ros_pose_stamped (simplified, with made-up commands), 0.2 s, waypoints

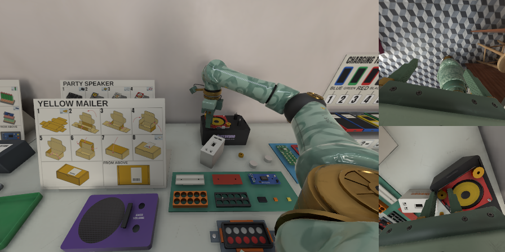R 497 -479 933, 1 0 -100, 43 -90 1, 28. L 239 479 958, 1 0 -100, 57 -82 1, 110. Base. Head -44 34. Camera 188 -61 1262, 60 -58 -56, -69 -72 0
right_pose: {position: {x: 0.4969, y: -0.4790, z: 0.9334}, orientation: {x: 0.976, y: 0.219, z: 0.004, w: 0.003}}
right_gripper: {position: 0.0279}
left_pose: {position: {x: 0.2386, y: 0.4792, z: 0.9576}, orientation: {x: 0.955, y: 0.298, z: 0.002, w: 0.003}}
left_gripper: {position: 0.1100}
base: {forward: 0.0000, left: 0.0000, turn_left: 0.000}
head: {pan: -0.766, tilt: 0.593}

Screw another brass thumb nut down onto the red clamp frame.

right_pose: {position: {x: 0.4973, y: -0.4791, z: 0.9339}, orientation: {x: 0.892, y: 0.452, z: 0.004, w: 0.002}}
left_pose: {position: {x: 0.2387, y: 0.4791, z: 0.9576}, orientation: {x: 0.955, y: 0.298, z: 0.002, w: 0.003}}
base: {forward: 0.0000, left: -0.0001, turn_left: 0.000}
